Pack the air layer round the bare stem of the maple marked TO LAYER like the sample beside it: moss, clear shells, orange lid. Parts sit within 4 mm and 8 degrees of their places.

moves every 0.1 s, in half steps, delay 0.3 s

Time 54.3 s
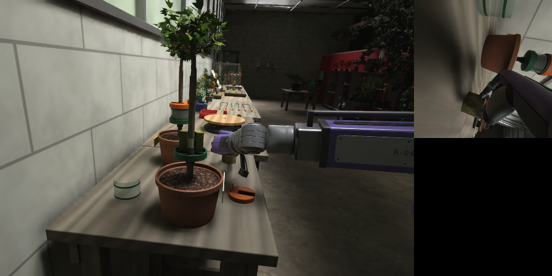C516 R522571446532552579407499538004t515531622i516563622m506537587r492532579l482532570e556540390

R502500503500502500500t500488500i500512500
Rt500488500i500511500
Rt500488500i500511499
R503498501t500490500i500510499
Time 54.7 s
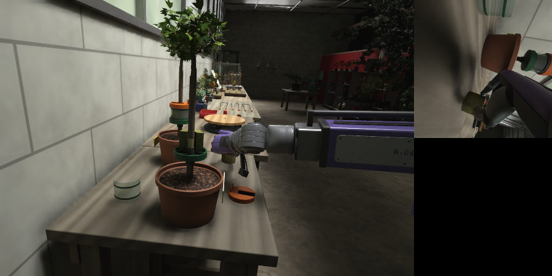C516 R522571447532552579407499538016t515523622i515572623m506537587r492532579l482532570e556540391

R502498503498502501500
hold
R502500503
R505500504500502500500t500499500
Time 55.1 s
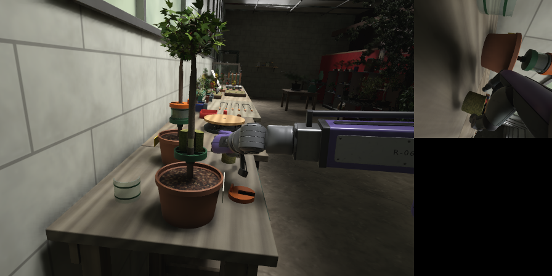C516 R522571447533552579408499539036t515509622i515585623m506537587r492532579l482532570e556540391

R504498507500504500500
R504498507498506501500
R503498510497508499500
R504498511497508499500
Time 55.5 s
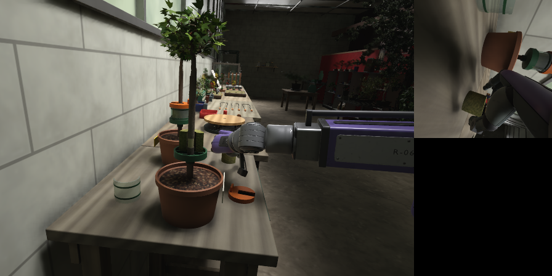C516 R522571447533552578408499540041t515507622i515589622m506537587r492532579l482532570e556540391

R505500513498510501500
R505500513498510501500
R504498511498508501500
R505498509498506501500
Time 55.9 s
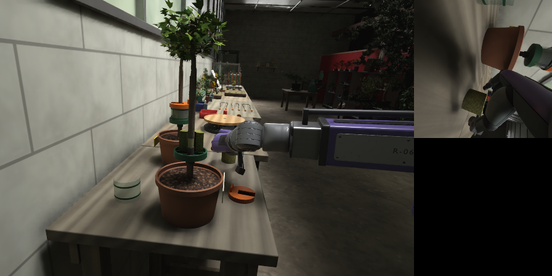C516 R523571449537553576410500544041t515506622i515589622m506537587r492532579l482532570e554539393

R503498505498504501500
R502500503
R501498502500502500500
hold
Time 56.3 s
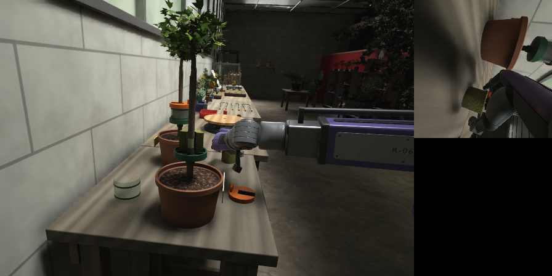C516 R524571451541555573413500549041t515506622i515589622m506537587r492532579l482532570e552539395

hold
hold
R496498505500504500500
R492498509500506500500
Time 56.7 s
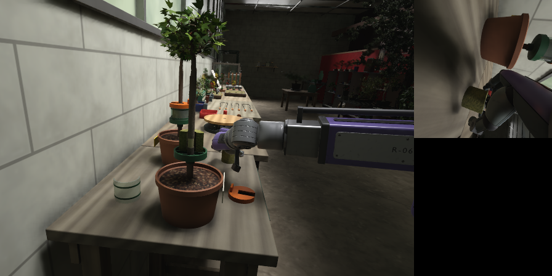C516 R524571451542555572414500551041t515506622i515589622m506537587r492532579l482532570e552539395

R491498508500506500500
hold
hold
R503500501
